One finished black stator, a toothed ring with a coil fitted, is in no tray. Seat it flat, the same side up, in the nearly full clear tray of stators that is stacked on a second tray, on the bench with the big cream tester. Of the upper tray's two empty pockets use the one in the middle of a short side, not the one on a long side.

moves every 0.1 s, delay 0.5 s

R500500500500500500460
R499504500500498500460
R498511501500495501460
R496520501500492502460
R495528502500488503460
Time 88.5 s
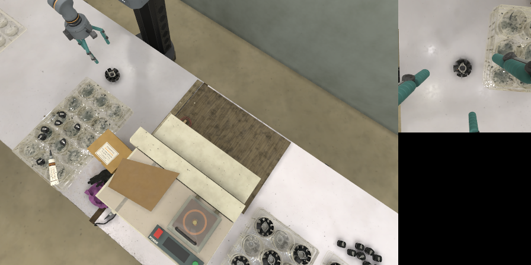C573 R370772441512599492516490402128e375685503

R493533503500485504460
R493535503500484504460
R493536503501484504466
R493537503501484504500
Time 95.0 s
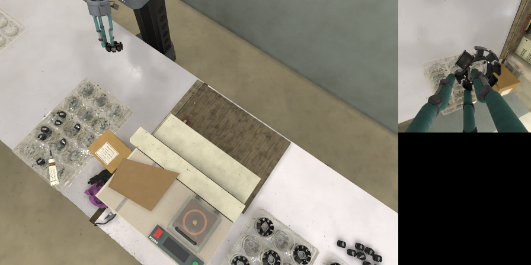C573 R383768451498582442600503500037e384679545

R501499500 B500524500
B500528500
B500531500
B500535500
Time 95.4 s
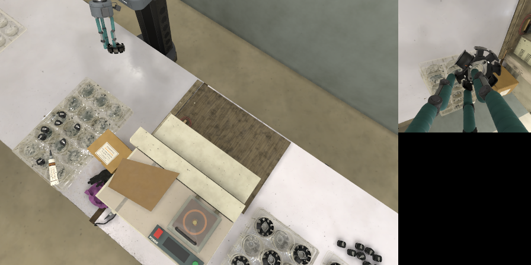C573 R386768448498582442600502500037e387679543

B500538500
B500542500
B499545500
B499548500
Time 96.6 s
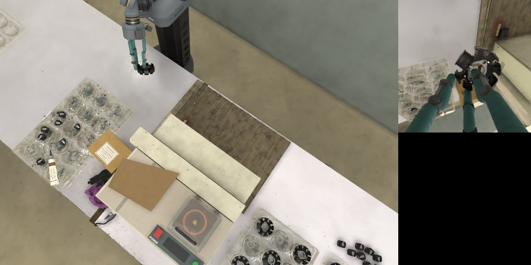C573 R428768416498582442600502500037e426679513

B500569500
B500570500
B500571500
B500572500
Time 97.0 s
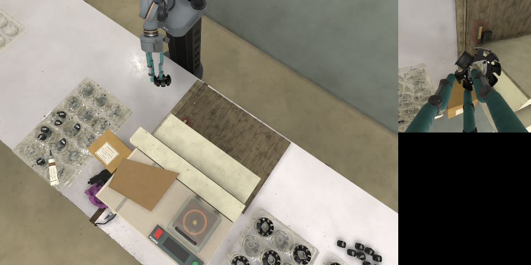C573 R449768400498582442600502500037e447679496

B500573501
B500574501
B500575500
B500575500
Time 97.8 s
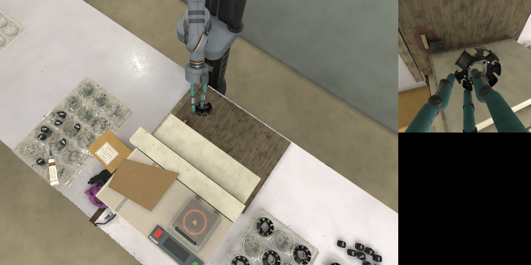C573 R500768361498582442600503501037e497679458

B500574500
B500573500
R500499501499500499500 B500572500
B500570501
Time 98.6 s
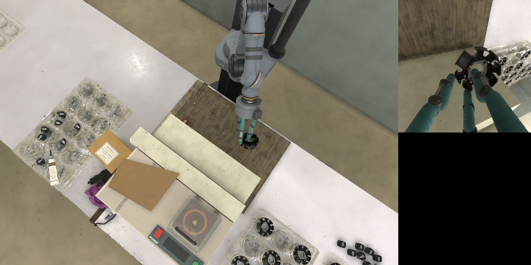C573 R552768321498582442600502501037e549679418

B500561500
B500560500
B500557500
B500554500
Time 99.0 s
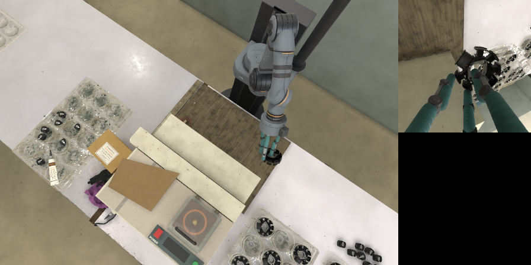C573 R576768303499581442600502501037e573679399

B500551500
B500548500
B500545500
B500542500
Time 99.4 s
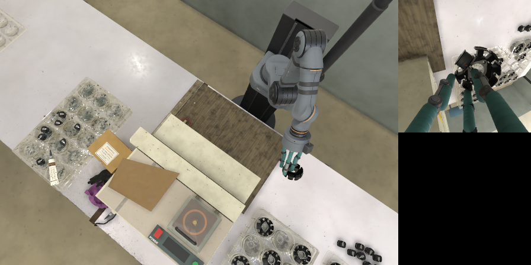C573 R598768286499581442600502501037e595679383

B500539500
B500536500
B500532501
B500529501
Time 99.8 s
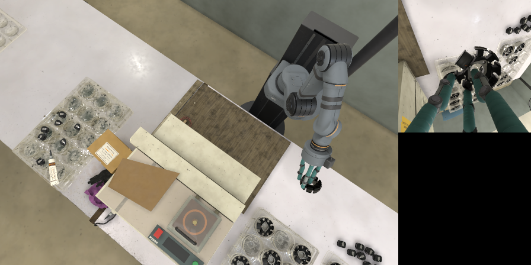C573 R615768273499581442600502501037e613679369

B500525500
B500521499
B500517500
B500514500
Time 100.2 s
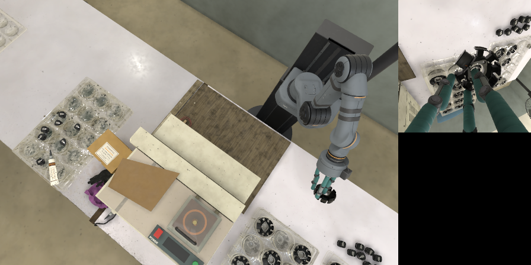C573 R629768262499581442600502501037e627679358

B500510500
B500506500
hold
hold
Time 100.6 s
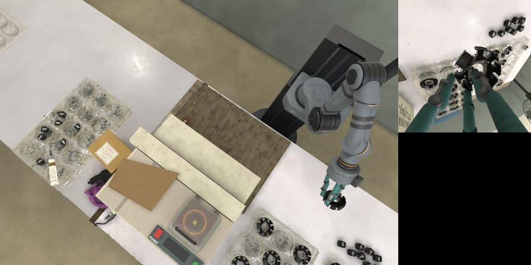C573 R637768256499581442600502501037e636679351

hold
hold
hold
R495503494502499501500
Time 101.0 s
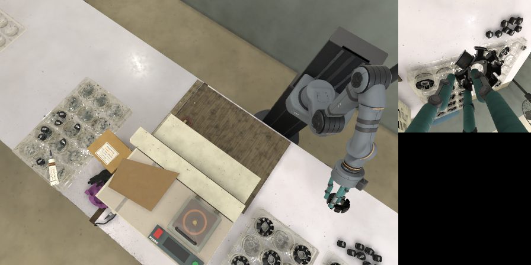C573 R640768254499581442600502501037e640679348

R488507487504497503500
R481512478506495505500
R475515471507494506500
R472517468509493507500
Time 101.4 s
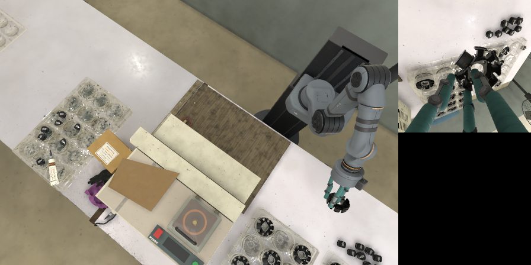C573 R640768254499581442600502501037e640679348

R471518466509493507500
R470518465509493508500
R471518466508492508500
R471518466508492508500
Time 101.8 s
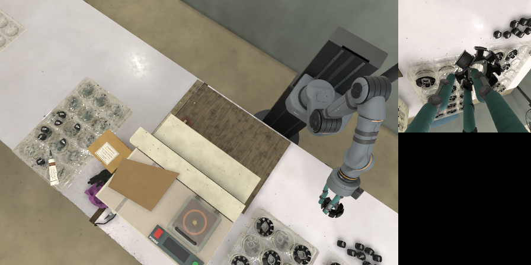C573 R634773247497586449599508507037e637678338

R469518465509493508500
R469518465509493508500
R470518465508493508500
R473516468507493508500
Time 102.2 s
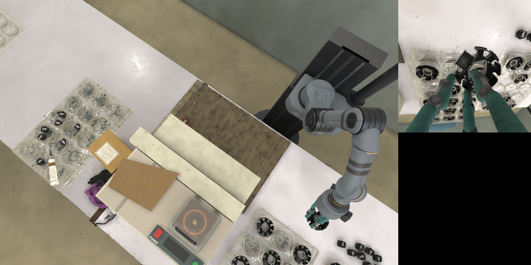C573 R620782232491593463597517520037e631682313

R476513471507494507500
R480510476505495506500
R486507481503496504500
R492502489
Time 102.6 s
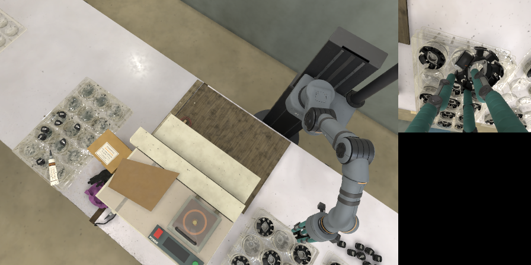C573 R607791217484596477591523534037e627695291

R497499497500499501500
hold
R501498500
hold
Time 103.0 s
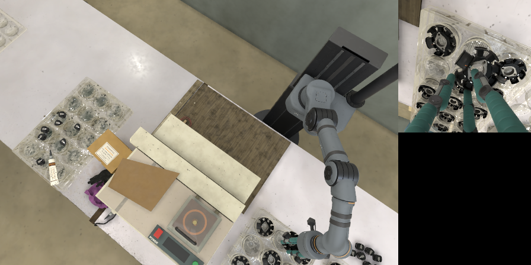C573 R597797206477596486586527544037e624715275

hold
R501508502
R501517503
R501520502
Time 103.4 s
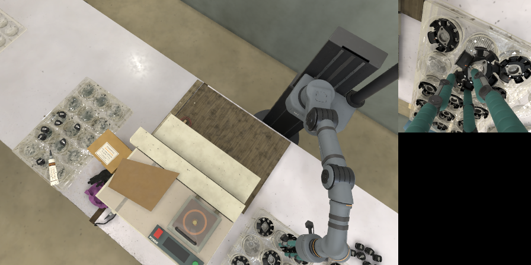C573 R595798204475596486584528546037e624721272

R500518501
R500515501
R500511501
R501510500
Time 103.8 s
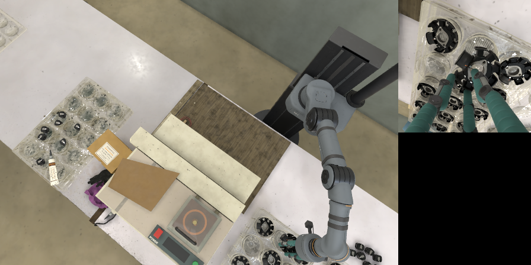C573 R596801204475596486584528546037e624721272

R501510500
R501510500
R500510501
R500510501
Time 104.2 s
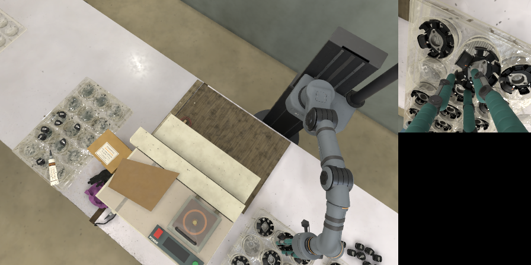C573 R595809205475596486584528546037e623723271

R500509500
hold
hold
R500501500500500500512
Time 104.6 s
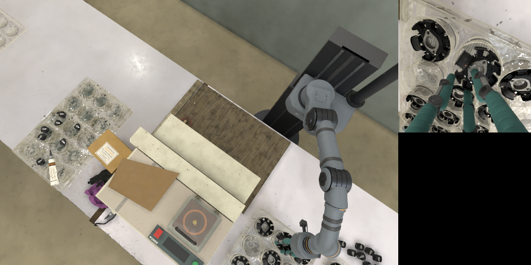C573 R596814204475596486584528546037e623725271

hold
hold
hold
hold
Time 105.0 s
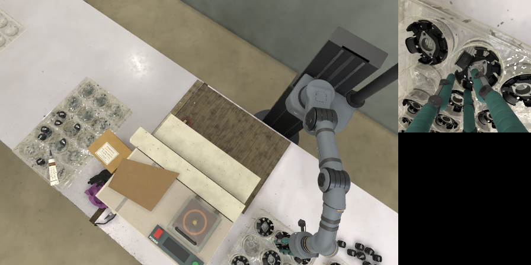C573 R596817205476596486584528546037e623727270

hold
R500491501500500500540
R501480502499500500540
R502469507497500499540
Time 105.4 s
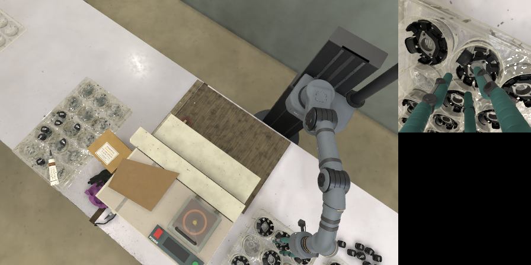C573 R596817205476596486584528546049e623728270

R504462514494500498540
R505462521490499496540
R507466526488498495540
R508468530488498495540e490453550
R508468530488498495540e490460552
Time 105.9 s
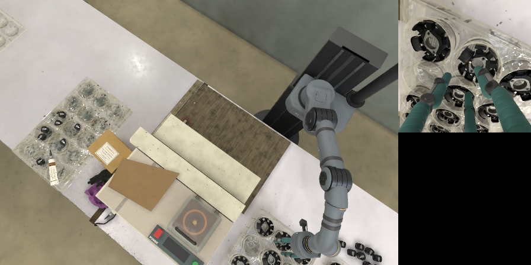C573 R596811205476596485584528546056e623724271

R506474525490498495533
R505482518493499496500
R503492509497499497500
R501498503
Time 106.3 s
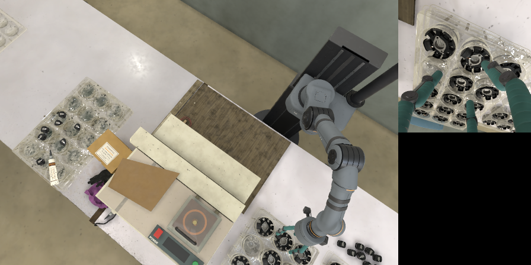C573 R599795214481593469585532542091e622701286

hold
hold
hold
hold
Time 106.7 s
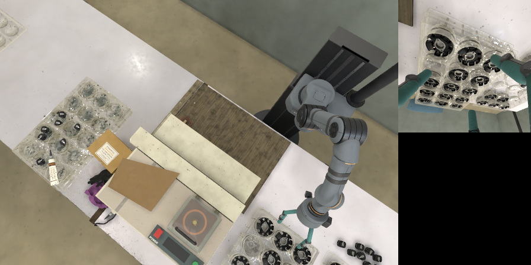C573 R602784224487588454586533539126e619687306

hold
hold
hold
hold
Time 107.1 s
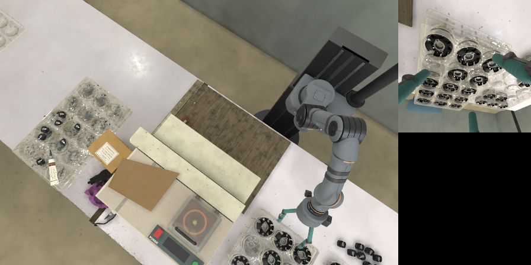C573 R602784224488588455586532540128e618687307

hold
hold
hold
hold
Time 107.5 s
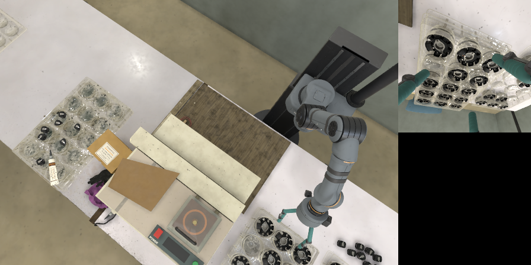C573 R602784224488588455586532540128e618687307

hold
hold
hold
hold
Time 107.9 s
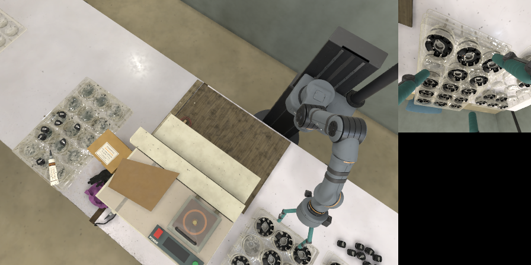C573 R602784224488588455586532540128e618687307

done
